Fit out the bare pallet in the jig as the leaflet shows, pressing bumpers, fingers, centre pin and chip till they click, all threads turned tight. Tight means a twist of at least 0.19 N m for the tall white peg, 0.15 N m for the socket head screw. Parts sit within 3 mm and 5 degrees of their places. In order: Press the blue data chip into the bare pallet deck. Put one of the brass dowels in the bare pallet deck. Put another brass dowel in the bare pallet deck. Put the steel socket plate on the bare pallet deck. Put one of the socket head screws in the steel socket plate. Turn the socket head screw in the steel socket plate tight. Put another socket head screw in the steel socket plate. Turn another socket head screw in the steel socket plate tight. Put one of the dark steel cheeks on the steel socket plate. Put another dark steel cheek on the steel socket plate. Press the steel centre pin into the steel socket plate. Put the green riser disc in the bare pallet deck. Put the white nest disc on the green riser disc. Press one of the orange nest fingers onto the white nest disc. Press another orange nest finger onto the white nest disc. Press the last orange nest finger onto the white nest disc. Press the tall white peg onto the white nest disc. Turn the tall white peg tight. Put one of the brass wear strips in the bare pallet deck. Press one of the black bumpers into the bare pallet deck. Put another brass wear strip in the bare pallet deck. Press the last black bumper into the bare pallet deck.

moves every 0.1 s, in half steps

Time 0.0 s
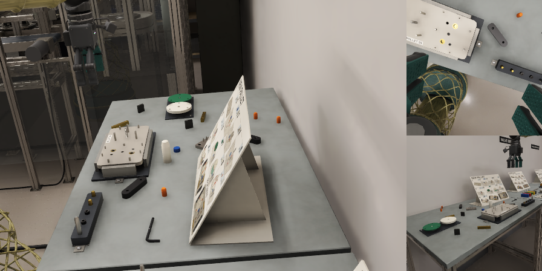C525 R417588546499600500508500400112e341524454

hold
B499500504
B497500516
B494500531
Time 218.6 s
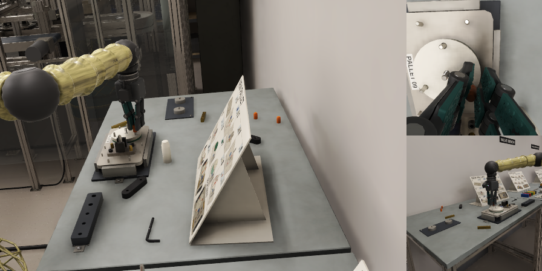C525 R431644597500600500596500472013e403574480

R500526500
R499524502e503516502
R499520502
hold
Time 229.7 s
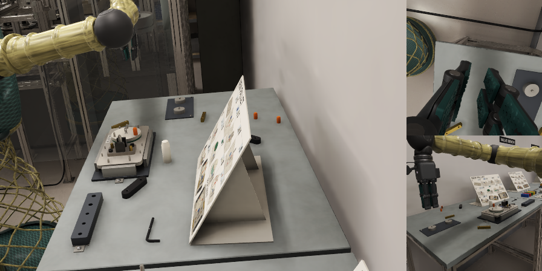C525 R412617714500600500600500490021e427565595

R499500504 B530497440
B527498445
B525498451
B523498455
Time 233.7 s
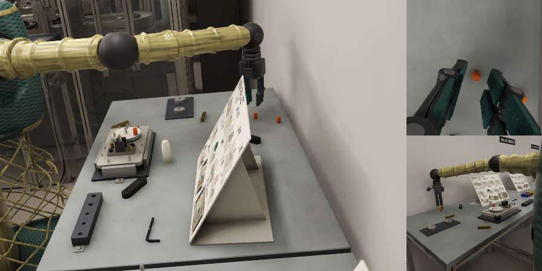C525 R532648646500600500592500461030e431579580

R504512505
R505522506
R508526506
R508528506
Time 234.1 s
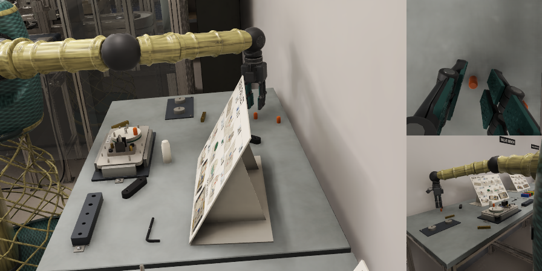C525 R533652647500600500592500461030e432580582

R505530503e506516509
R502530501e502522501
R499524502e503514502
R497518500e503506502
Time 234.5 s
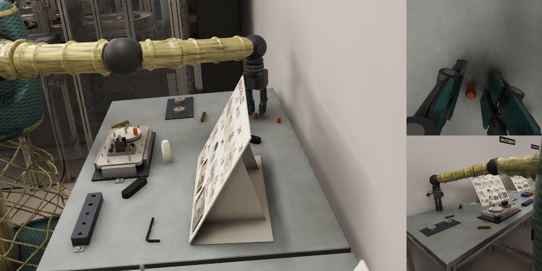C525 R534659647500600500592500461030e433584583

R497510500e501506498
hold
hold
R499500502
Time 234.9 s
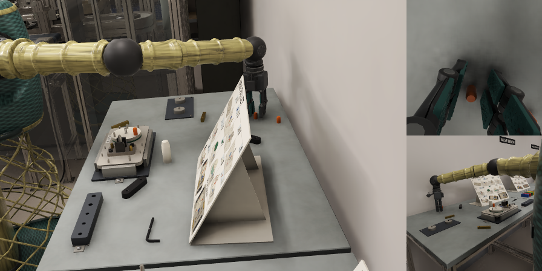C525 R534660647500600500592500461030e433584583

R499498502500500500470
hold
hold
hold
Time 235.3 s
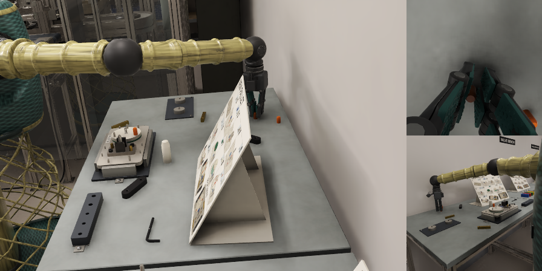C525 R534660647500600500592500461013e433584583

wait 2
R499496502
R499484502
R496472499
R477464494
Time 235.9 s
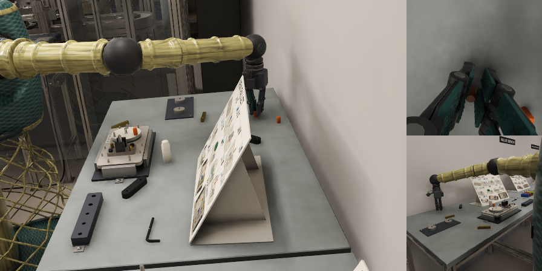C525 R534658647500600500592500461013e433583583

R455462488
R429460479e462486429
R407458472e450488414
R391462467e442488408
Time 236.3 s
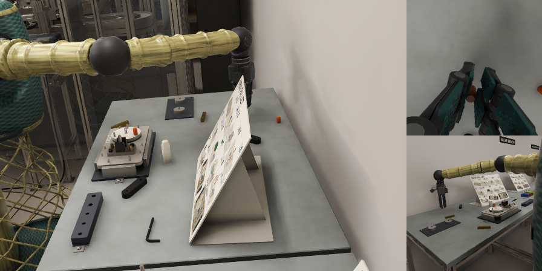C525 R520650642501600500592499461013e425579568

R382464466e435496405
R378468465e433500411
R376472464e427508412
R376476464
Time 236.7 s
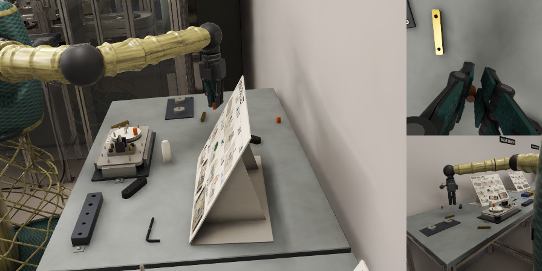C525 R497643636502600500592498461013e409579548

R374478463
R374480463
R374482463
R374484463
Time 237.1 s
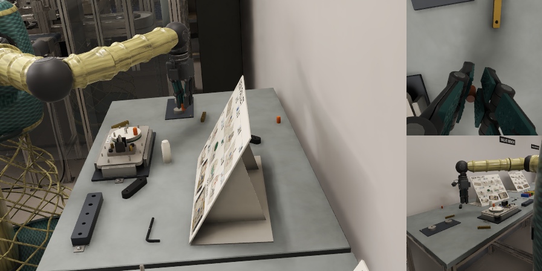C525 R467638626502600500592498461013e392583531

R374486463
R374488463
R376490464
R386492467
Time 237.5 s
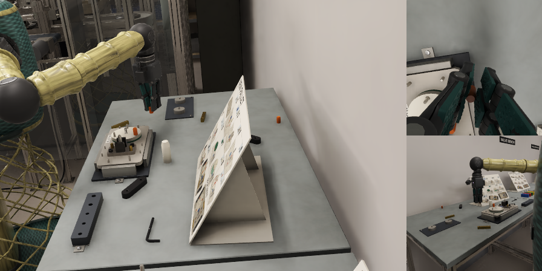C525 R440636618502600500592499461013e372591519

R401494470
R423494478
R444496485e459514486
R470498494
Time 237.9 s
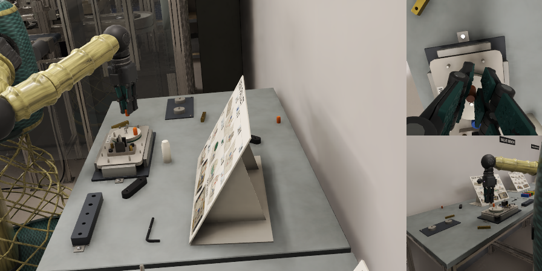C525 R423635613501600500592499461013e359598513

R491500499
hold
hold
R499500502
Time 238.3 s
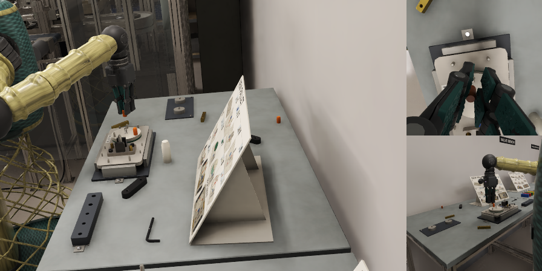C525 R422635612500600500592500461013e358598513

hold
R500502500
R501514498
R504526498
